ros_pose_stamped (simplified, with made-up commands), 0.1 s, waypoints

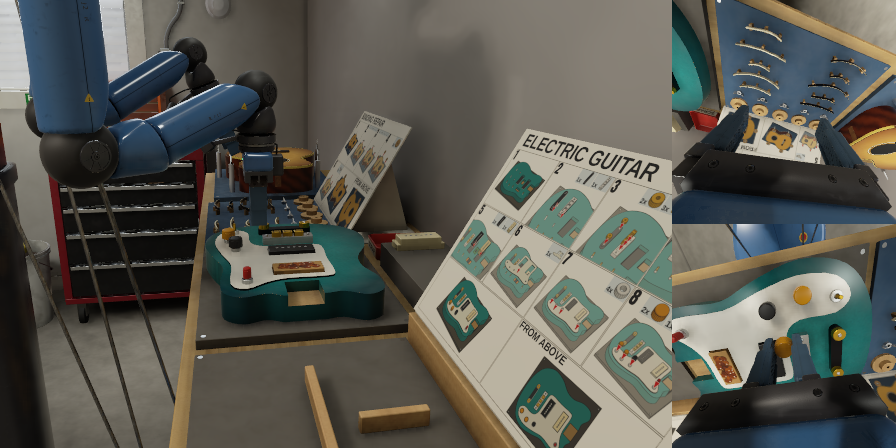R 343 -67 985, 0 1 -100, 14 99 1, 24. L 352 286 1065, 37 0 -93, 0 100 0, 94. Base. Camera 151 -1036 1260, 32 90 -28, 94 -33 1
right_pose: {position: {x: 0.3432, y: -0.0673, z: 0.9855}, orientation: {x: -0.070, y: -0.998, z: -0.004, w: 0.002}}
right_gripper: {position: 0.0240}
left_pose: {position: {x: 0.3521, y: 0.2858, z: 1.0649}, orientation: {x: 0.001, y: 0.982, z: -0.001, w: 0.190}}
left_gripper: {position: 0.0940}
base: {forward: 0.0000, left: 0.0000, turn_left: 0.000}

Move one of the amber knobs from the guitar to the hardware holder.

right_pose: {position: {x: 0.3520, y: -0.0952, z: 0.9847}, orientation: {x: -0.070, y: -0.998, z: 0.000, w: -0.001}}
right_gripper: {position: 0.0155}
left_pose: {position: {x: 0.3521, y: 0.2863, z: 1.0642}, orientation: {x: 0.001, y: 0.982, z: -0.001, w: 0.188}}
base: {forward: -0.0001, left: 0.0004, turn_left: 0.001}
